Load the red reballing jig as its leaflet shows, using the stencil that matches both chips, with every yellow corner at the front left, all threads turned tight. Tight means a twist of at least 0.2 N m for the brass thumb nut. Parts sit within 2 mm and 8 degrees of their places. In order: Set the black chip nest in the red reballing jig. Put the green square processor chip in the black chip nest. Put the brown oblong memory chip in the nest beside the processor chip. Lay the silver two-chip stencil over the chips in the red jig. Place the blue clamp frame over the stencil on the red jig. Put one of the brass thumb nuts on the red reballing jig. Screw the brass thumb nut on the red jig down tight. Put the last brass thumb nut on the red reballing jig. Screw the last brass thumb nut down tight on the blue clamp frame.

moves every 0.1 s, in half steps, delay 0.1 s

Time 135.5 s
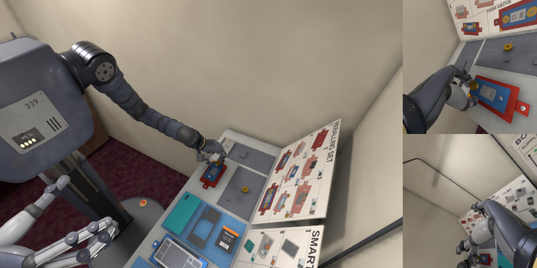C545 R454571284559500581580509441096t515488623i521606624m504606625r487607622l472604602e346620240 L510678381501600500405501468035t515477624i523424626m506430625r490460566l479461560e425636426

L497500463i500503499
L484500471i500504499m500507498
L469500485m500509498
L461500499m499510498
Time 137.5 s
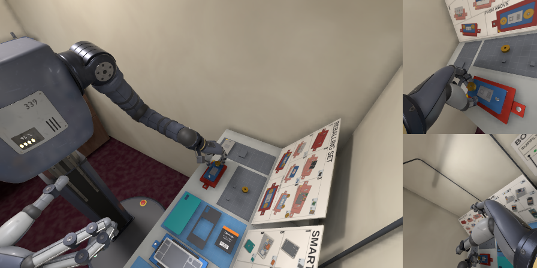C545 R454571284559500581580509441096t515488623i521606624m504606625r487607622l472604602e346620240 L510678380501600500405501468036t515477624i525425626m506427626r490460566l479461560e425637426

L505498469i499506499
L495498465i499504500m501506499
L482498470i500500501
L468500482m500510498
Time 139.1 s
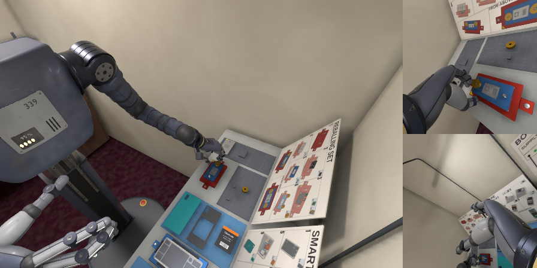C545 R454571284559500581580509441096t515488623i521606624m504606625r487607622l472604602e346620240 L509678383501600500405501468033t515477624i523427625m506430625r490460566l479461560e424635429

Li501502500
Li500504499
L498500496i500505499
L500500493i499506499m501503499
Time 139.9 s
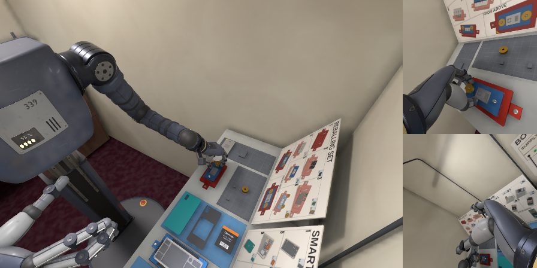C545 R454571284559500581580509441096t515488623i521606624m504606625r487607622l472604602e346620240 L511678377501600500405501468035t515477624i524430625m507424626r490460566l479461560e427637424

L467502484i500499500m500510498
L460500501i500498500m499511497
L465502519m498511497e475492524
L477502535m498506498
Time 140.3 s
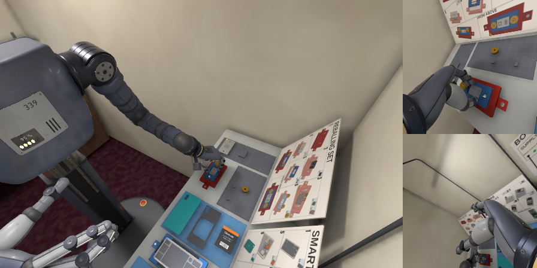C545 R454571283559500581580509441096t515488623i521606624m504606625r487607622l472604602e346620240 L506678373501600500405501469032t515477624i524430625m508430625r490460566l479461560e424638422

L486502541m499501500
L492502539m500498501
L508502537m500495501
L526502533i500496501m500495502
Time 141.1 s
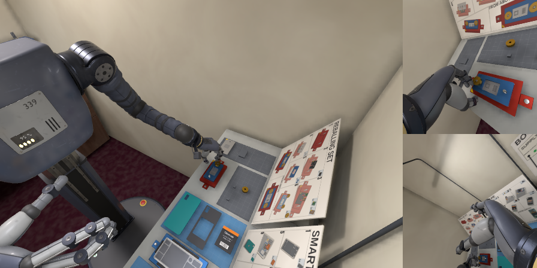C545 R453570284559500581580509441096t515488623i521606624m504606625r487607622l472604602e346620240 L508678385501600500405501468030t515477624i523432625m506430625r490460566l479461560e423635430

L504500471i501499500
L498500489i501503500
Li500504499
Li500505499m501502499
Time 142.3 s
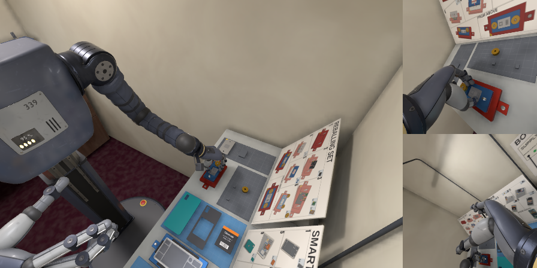C545 R454571283559500581580509441096t515488623i521606624m504606625r487607622l472604602e346620240 L508678372501600500405501469031t515477624i524431626m508430625r490460566l479461560e427638422

L544498511m499498501
L539500535m499496502
L516502553m500496501
L491500557
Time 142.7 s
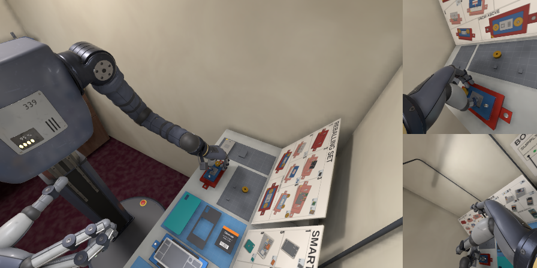C545 R454571283559500581580509441096t515488623i521606624m504606625r487607622l472604602e346620240 L513678375501600500405501469031t515477624i524430625m506432625r490460566l479461560e430638422

L478498548
L475498524
L480500498
L492500477
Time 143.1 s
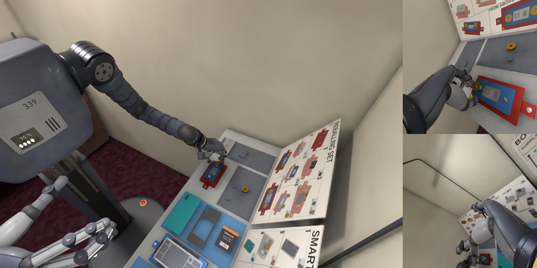C545 R453570284559500581580509441096t515488623i521606624m504606625r487607622l472604602e346620240 L510678384501600500405501469032t515477624i524430625m507430625r490460566l479461560e424635429

L503500465e516508482
L508502457i500505499
L507502459i500508499
L496500460i500506499
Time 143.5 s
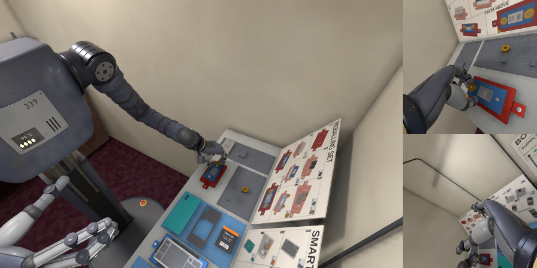C545 R454571284559500581580509441096t515488623i521606624m504606625r487607622l472604602e346620240 L510678379501600501405501468035t515477624i524426626m506426626r490460566l479461560e426636426

L483500466i500502500m500507499
L475500473i500499500m500510498
L478500479m499511498
L509500494m499507498
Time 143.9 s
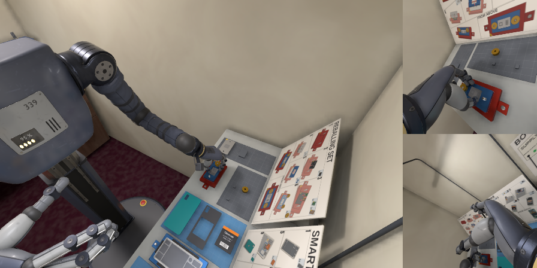C545 R454571283559500581580509441096t515488623i521606624m504606625r487607622l472604602e346620240 L508678372501600500405501469033t515477624i524431625m507427626r490460566l479461560e427638421

L542500513i500499500m499500500
L539500535m500497500
L516502550m500497501
L500500542
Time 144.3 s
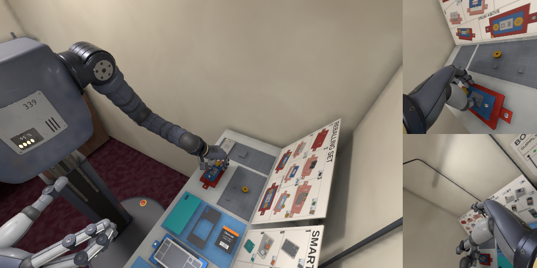C545 R454571283559500581580509441096t515488623i521606624m504606625r487607622l472604602e346620240 L513678375501600500405501469031t515477624i524430625m506432625r490460566l479461560e429638422

L494498523
Lm500499500
L500500500
hold
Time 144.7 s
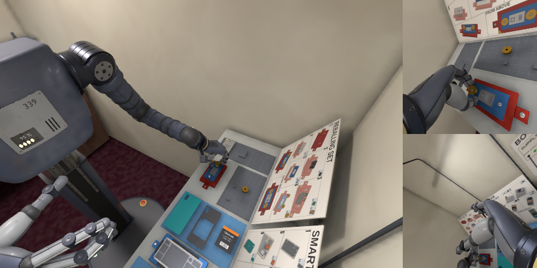C545 R453570284559500581580509441096t515488623i521606624m504606625r487607622l472604602e346620240 L513678381501600500405501469032t515477624i524430625m506430625r490460566l479461560e427636426

hold
L500500500500482500500e504510481
L501502498500462500500t500496500i500504500m500504500
L501502498500454500500m500505500
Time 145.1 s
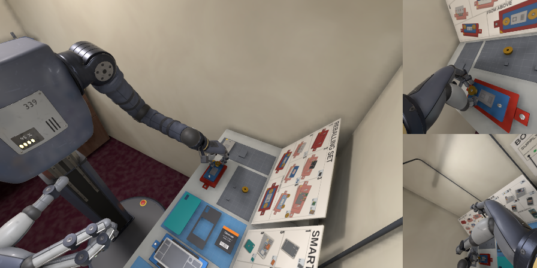C545 R454571284559500581580509441096t515488623i521606624m504606625r487607622l472604602e346620240 L513678381501600500407501463032t515477624i524430625m506429625r490460566l479461560e428637424

L501500498500456500500t500496500i500504500
L500500497500466500500t500496500i500504500m500505500
L499500502502478501500i500504500m500505500
Lt500496500i500504500m501500500
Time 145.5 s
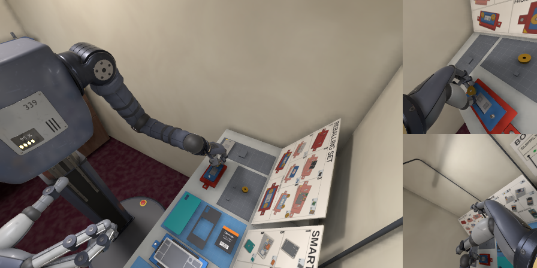C545 R454571283559500581580509441096t515488623i521606624m504606625r487607622l472604602e346620240 L513678380501600500423501437023t515472624i524434625m506434625r490460566l479461560e428641412

Lt500501500i500505500m500499500
L500500500500506500500t500495499i500502500m500504499
L500500500500514500500t501485496i499506498m499509497r500500497l500500498
L500500500500530500500t501483495m500509497e497488542
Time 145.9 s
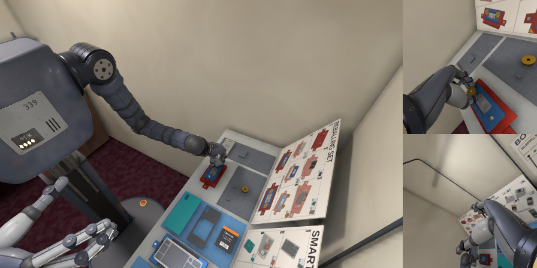C545 R454571283559500581580509441096t515488623i521606624m504606625r487607622l472604602e346620240 L513678380500600500424501435021t515472625i524438626m506435626r490460566l479461560e429642411

L500500500500546500500t501481494i498508497m500509496r500500497l501500497
L500500500498554499500t501481494r500500497l501499497
L500500500498554499500t500478493i498510497m500510496r500500497
L500500500500554500500t500476491i498511496m500511495r500500497l500500498e510462573
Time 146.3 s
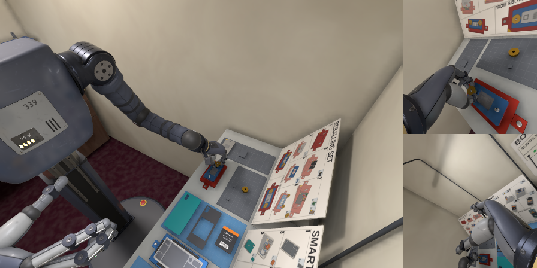C545 R454571284559500581580509441096t515488623i521606624m504606625r487607622l472604602e346620240 L513678380501600500408501461017t517470624i523438625m506438625r490460563l479461556e428638423

L501500498500556500500t499473489i498513495m499512495r500500497l500500498
L501500498498556499500l500500498
L502498501497554500500t498474490r500499497l500499498
L502498501499554502500m501511495l500499498
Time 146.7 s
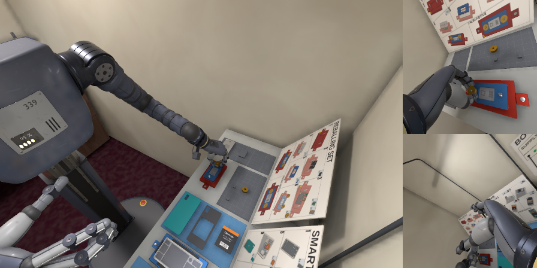C545 R454571284559500581580509441096t515488623i521606624m504606625r487607622l472604602e346620240 L513678380501600500400501501016t518469624i523438625m505439625r490460559l479460554e430629438

L503500500500550500500
L501498498498532499500t496474489r500499498l500499499
hold
L501498498500502500500t494474490r500499499l500499499
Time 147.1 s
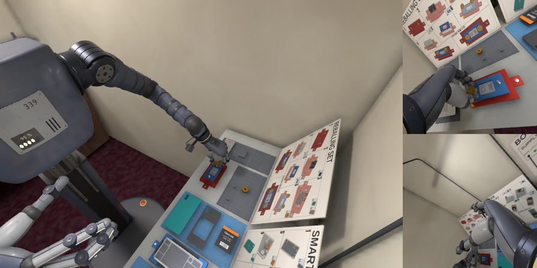C545 R454571284559500581580509441096t515488623i521606624m504606625r487607622l472604602e346620240 L513678381500600500406500534016t520470624i523437625m506439625r490459557l478459552e436618449

hold
L501498498500504500500
L501500498500518500500t493474490m500510496r499499500
L501500498500536500500
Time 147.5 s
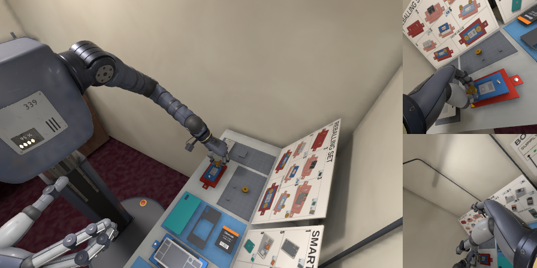C545 R454571284559500581580509441096t515488623i521606624m504606625r487607622l472604602e346620240 L513678381500600500407500536016t520470624i523438625m506439625r490458556l478458551e437618449

L502500501500544500500t492473489i499511496
L502500504500540500500
L502500504500524500500
L505500503500510500500t492474489i499508497m500512494
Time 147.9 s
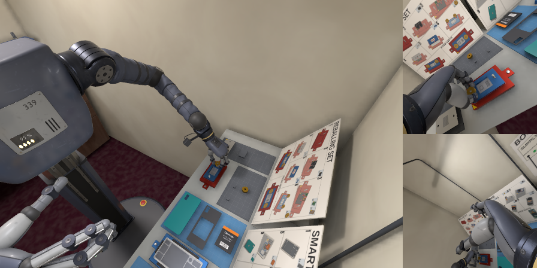C545 R453571283559500581580509441096t515488623i521606624m504606625r487607622l472604602e346620240 L513678380500600499420500561015t519469624i523440624m506438625r490457556l478458551e445607455

hold
hold
L503500502501520498500t490474490
L503500502500538500500
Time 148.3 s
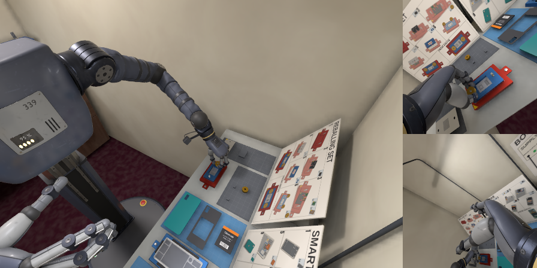C545 R453571283559500581580509441096t515488623i521606624m504606625r487607622l472604602e346620240 L513678380500600499423500564015t519469624i524440624m506437625r490457556l478458551e447605455

L503500502500544500500
L510498507501540498500t491476490i499503499m499515494
L511498508501524498500
hold
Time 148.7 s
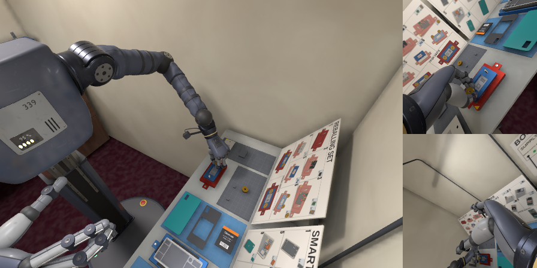C545 R453571283559500581580509441096t515488623i521606624m504606625r487607622l472604602e346620240 L511678380500600499445500583012t519467624i523443623m507436625r490457556l478458551e459592456

Lt488477490
L511500505501502498500
hold
hold
L502502501500500500500
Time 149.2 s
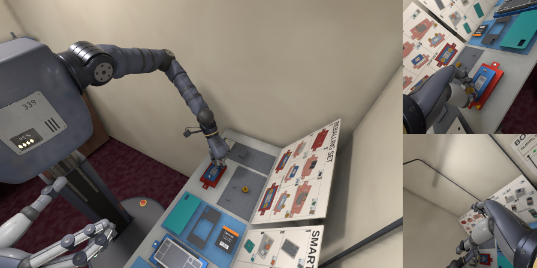C545 R453570283559500581580509441096t515488623i521606624m504606625r487607622l472604602e346620240 L512678380500600499448501585012t519467624i523442623m507436625r490457556l478458551e460590456

hold
hold
Lt491479491i499505499
hold
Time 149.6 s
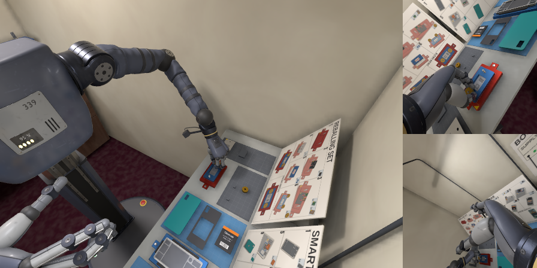C545 R453571283559500581580509441096t515488623i521606624m504606625r487607622l472604602e346620240 L511678379500600498448501585010t516466623i523445622m507436625r490457556l478458551e459590457

L511500505t495487495i500502499m499510496
L517500507t498497499i500498500m500502499
L519498508t500501500i500496500m500499500
Lt499502500i500496501m500497500
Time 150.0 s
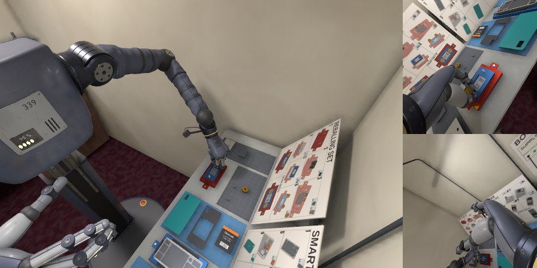C545 R453571283559500581580509441096t515488623i521606624m504606625r487607622l472604602e346620240 L511678379499600498448501585010t517467624i522447622m507436625r490457556l478458551e460590456

Lt498503500i500495501m500497500
L515500506501500498500t497505500i500493501m500495500r500500501l500500501
Lt496506500i500490501r500501502l500502504
L503500502t496505500i501489502m499498500r500502506l501503504
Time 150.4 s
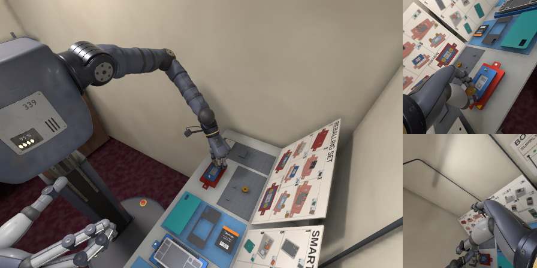C545 R454571283559500581580509441096t515488623i521606624m504606625r487607622l472604602e346620240 L513678380500600499448501585022t518473624i523439624m507432626r490457556l478458551e460590456

Lt496505500i501490502r500501504l501501503
Lt499501500i501497501l501502503
Lt501500500i500501500r500500502l501501503
Lt501499500
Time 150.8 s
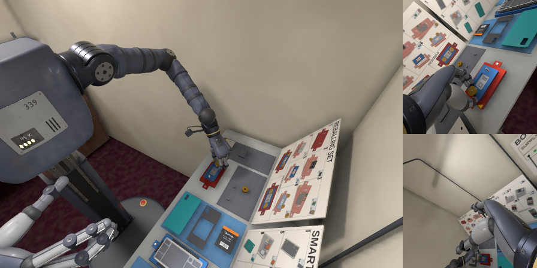C545 R454571284559500581580509441096t515488623i521606624m504606625r487607622l472604602e346620240 L513678380500600499448501585034t514478624i524428626m506429626r490459561l478460555e460590456

Lt501499500r500500502
Lr500500502l500500502
L500500500500498500500r500500502
L498500499500492500500r500500502
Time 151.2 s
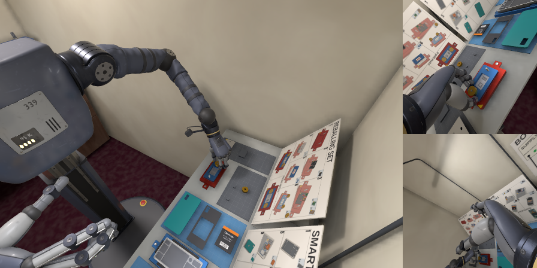C545 R454571284559500581580509441096t515488623i521606624m504606625r487607622l472604602e346620240 L513678380500600499448501585032t515477624i524430625m506429626r490459564l479462558e460590456

L498500499500482500500
L499500502500470500500r500501501
L499500502500462500500
L500500500501450498500
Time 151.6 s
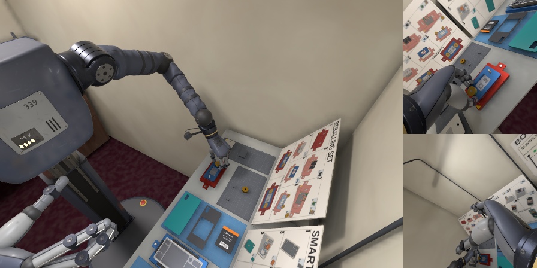C545 R454571284559500581580509441096t515488623i521606624m504606625r487607622l472604602e346620240 L513678380500600499434501575032t515477624i524430625m506429626r490460566l478461559e456593457

L500500500503442500500
L499500502502438501500
L500498500500440500500
L501500498501446498500
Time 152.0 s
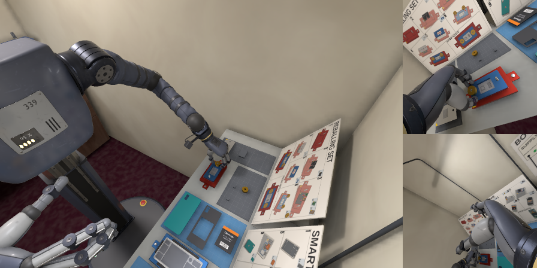C545 R454571284559500581580509441096t515488623i521606624m504606625r487607622l472604602e346620240 L513678381500600499408500540032t515477624i524430625m506429626r490460566l478461559e441612453

L500500500501456498500
L500500497500466500500
L500500497502474501500
L498500499502484501500
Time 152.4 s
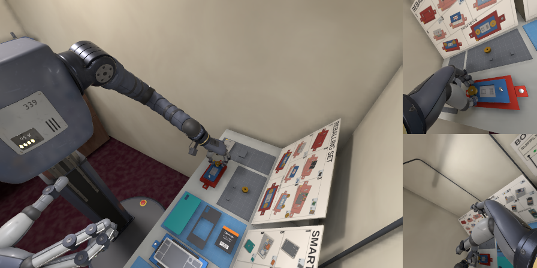C545 R454571284559500581580509441096t515488623i521606624m504606625r487607622l472604602e346620240 L513678381501600499400501510032t515477624i524430625m506429626r490460566l478461559e432625443

L498500499500492500500t500496500i500505500m500506500
L500502500500496500500
Lt500496500i500505500m500506500
L500500500t500496500i500505500m500506500
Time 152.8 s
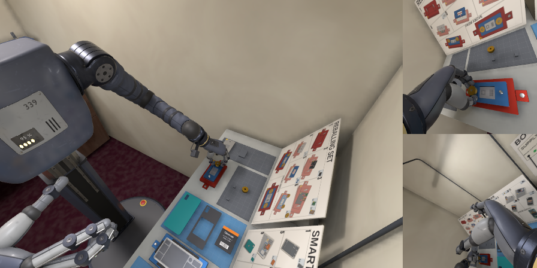C545 R454571284559500581580509441096t515488623i521606624m504606625r487607622l472604602e346620240 L513678381500600499400500503024t515474624i524434625m506435626r490460566l478461559e431627440

Lt500496500i500505500m500506500
Lt500501500i500503500m500501499
L498500499500502500500t501492498i499504499m500504498r500500499
L498500499t502481494i498508497m499509495r500500497l501499498
L498500499500506500500t503472490i498513495m499514494
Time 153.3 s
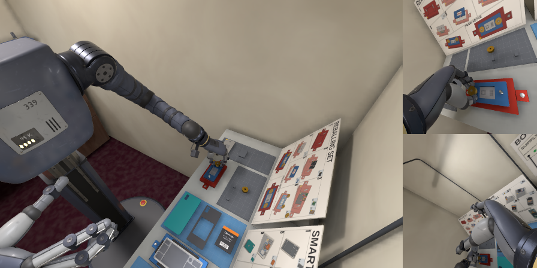C545 R454571284559500581580509441096t515488623i521606624m504606625r487607622l472604602e346620240 L513678381500600500400500504020t515472624i524437626m506437626r490460565l478461559e431627440

L500500500500516500500t503473490i498513495r500500497l501499497
L500498500500526500500t503473490i498514495m500514494r500500497
L500498500500538500500l501500498
L500498500500548500500r500500497l500500498
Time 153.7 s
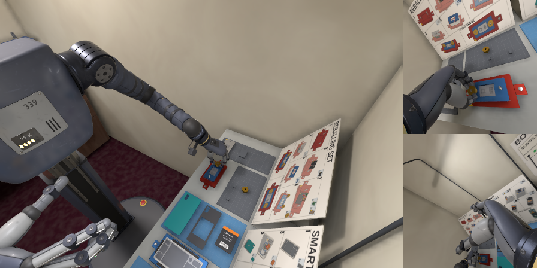C545 R454571284559500581580509441096t515488623i521606624m504606625r487607622l472604602e346620240 L513678381500600500402500519017t516470624i524438625m506439625r490460562l479460556e433624444

L498498499498550499500
L500498497498550499500t498473490r500499497l500500498
L498500496499550502500
L496500495499550502500t493474490m500510496r500499498l500499498
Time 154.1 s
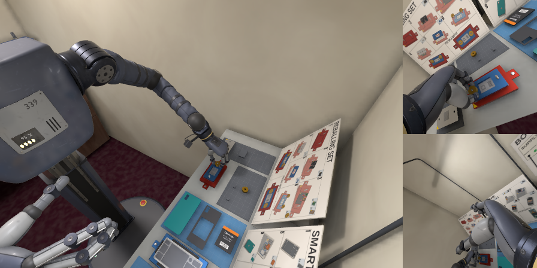C545 R454571284559500581580509441096t515488623i521606624m504606625r487607622l472604602e346620240 L513678381501600500416501554015t522470624i523437625m506441625r490460559l479460554e442611453

L496498495499550502500
L495498497500542500500
L497498498500524500500t490474490r500499499l500499499
hold
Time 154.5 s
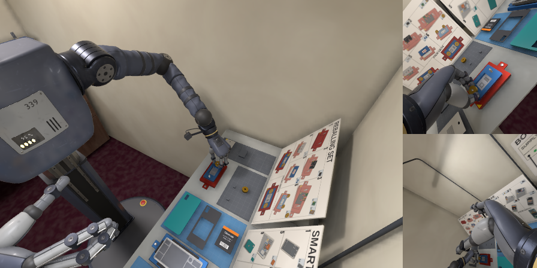C545 R454571284559500581580509441096t515488623i521606624m504606625r487607622l472604602e346620240 L513678381500600500437500578015t523470624i523437625m506442625r490459557l478459552e455595457

Lt488474490m500508496r500499499l500499499
Lt487474489r500499499
L500500500500500500500
Lt486474489
L498498499
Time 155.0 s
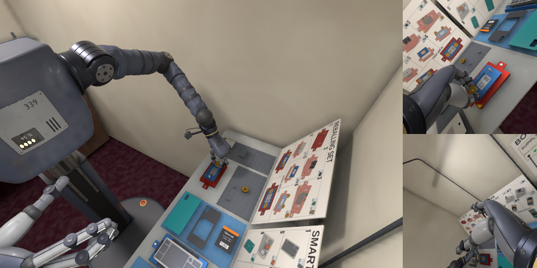C545 R454571284559500581580509441096t515488623i521606624m504606625r487607622l472604602e346620240 L513678381500600500437500578015t523470624i523437625m505442625r490458556l478458551e457593457

Lt485474489
Lt493480493i499511496m500506497
L498498499t496493498i500504499m500502499
L497498498t500501500i500499500m500499500
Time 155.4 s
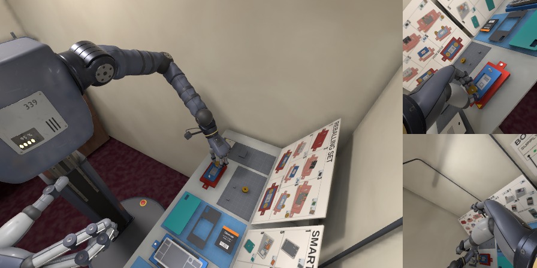C545 R454571284559500581580509441096t515488623i521606624m504606625r487607622l472604602e346620240 L513678381500600500437500578016t522470624i524436625m505441625r490457556l478458551e457593457

Lt500502500i499498500m500498500
Lt500503500i499497500m500497500
L497500498t499504500i500496500m500496500
L498500499500502500500t496506500i500495500m501491500r500500503l501502502
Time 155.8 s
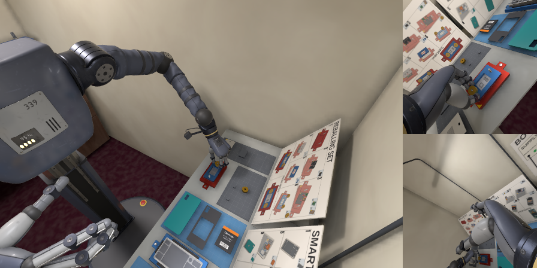C545 R454571284559500581580509441096t515488623i521606624m504606625r487607622l472604602e346620240 L513678381500600500438500578022t523473624i523434626m505438625r490457556l478458551e457593457

Lt494504500m501491500r500501504l500501503
Lt494502500m501495500r500502507l501502506
Lr500501504l500500504
Lr500500504l500500502
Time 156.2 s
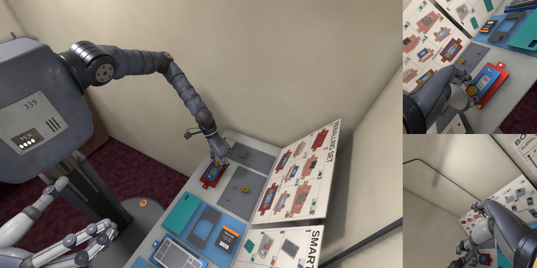C545 R454571284559500581580509441096t515488623i521606624m504606625r487607622l472604602e346620240 L513678380500600500438500579033t517477624i523429626m506429625r490459562l478460556e457593457

Lt499499500r500500502l500500502
hold
Lr500500502
Lr500500502l500500501
hold
Lr500501501
Ll501500501
Ll501501501
L500496500t500501500m500499500
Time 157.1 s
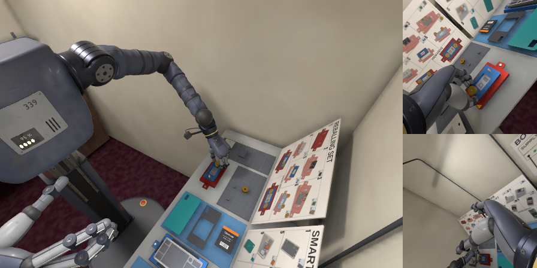C545 R454571284559500581580509441096t515488623i521606624m504606625r487607622l472604602e346620240 L513678381500600500438500579032t515476624i523429626m506430625r490460566l479460559e457593457

L500486500
L502474497500496500500
L512464484500484500500
L524462470500472500500
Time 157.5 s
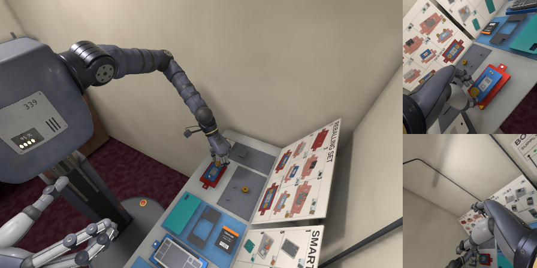C545 R454571284559500581580509441096t515488623i521606624m504606625r487607622l472604602e346620240 L514674380500600500436500577033t515477624i523429626m506429625r490460566l479461560e457591458

L538472456500456500500
L552486444500444500500
L557494437500438500500
L555498436500438500500
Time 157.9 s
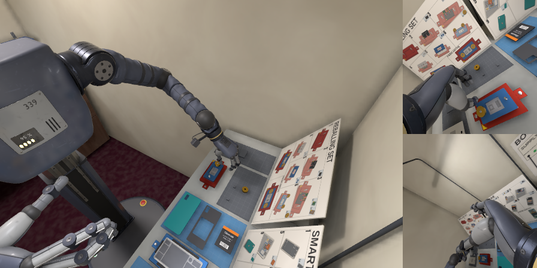C545 R454571284559500581580509441096t515488623i521606624m504606625r487607622l472604602e346620240 L523669370500600499413500550033t515477624i523429626m506429625r490460566l479461560e454608449

L553502435501438498500
L552504437501440498500
L548514443501446498500
L539526452501454498500
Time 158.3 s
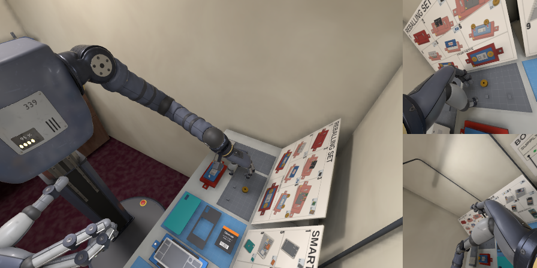C545 R454571284559500581580509441096t515488623i521606624m504606625r487607622l472604602e346620240 L535670356500600499400500506033t515477624i523429626m506429625r490460566l479461560e457627424

L525534469501470498500
L512536484501486498500
L503530495
L500520500500498500500
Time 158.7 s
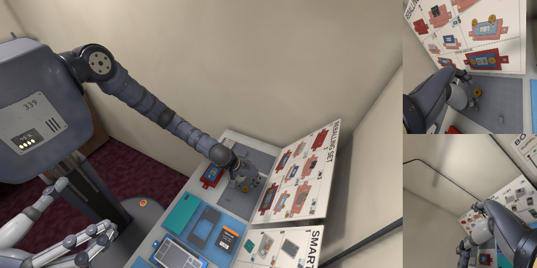C545 R454571283559500581580509441096t515488623i521606624m504606625r487607622l472604602e346620240 L539677350500600500401500486033t515477624i523429626m506429625r490460566l479461560e459632407

hold
hold
hold
L500506500
